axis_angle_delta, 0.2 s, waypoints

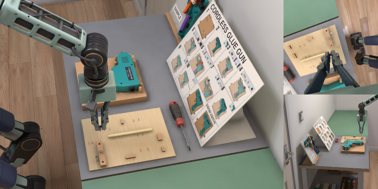R 419 -259 923, 0 0 -100, -100 7 0, 7. Base. Camera 338 -1027 1880, 17 66 -73, 97 -23 3

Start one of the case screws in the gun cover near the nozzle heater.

position: 2.5 4.2 1.4; rotation: 0.00 0.00 1.00 15.5; gripper: 0.5
base: 0.0 0.0 0.0
